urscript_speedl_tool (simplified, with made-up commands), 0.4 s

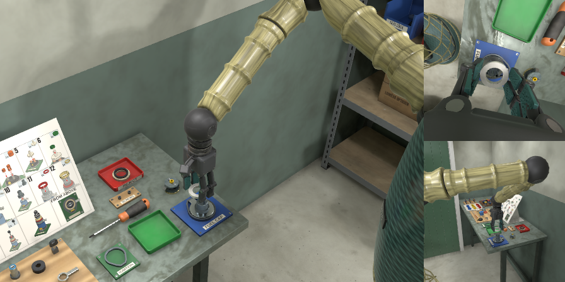R 5 1086 1078, 0 100 0, -67 0 74, 54. Camera 1201, 3 64 76, 100 -4 0

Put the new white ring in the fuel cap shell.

speedl(in_tool([-0.032, -0.007, 0.037, -0.01, 0.00, -0.01]), a=5)
rq_move(140)
